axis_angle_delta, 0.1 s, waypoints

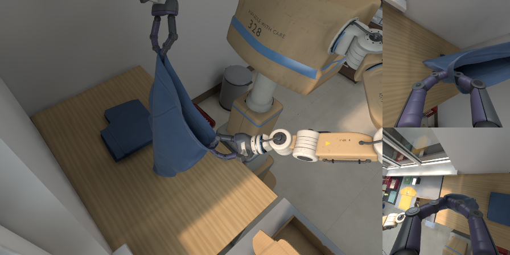R 494 -76 678, 47 46 -75, 16 -88 -44, 0, tips 0 -9 143, 0 7 143. L 445 131 379, 52 -68 -52, -1 -62 79, 0, tips 0 11 145, 0 -2 142. Base. Camera 833 445 1157, -40 -44 -80, -78 63 4

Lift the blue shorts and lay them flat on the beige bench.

right position: 2.4 -0.3 0.3; rotation: -0.44 -0.82 -0.37 3.7; thumb: 0.0 2.5 -1.5; index: 0.0 -3.5 -2.6
left position: 3.0 2.5 2.6; rotation: 0.84 -0.49 0.24 6.1; thumb: 0.0 -3.1 -2.0; index: 0.0 3.5 -2.7
base: 0.1 0.0 -0.1
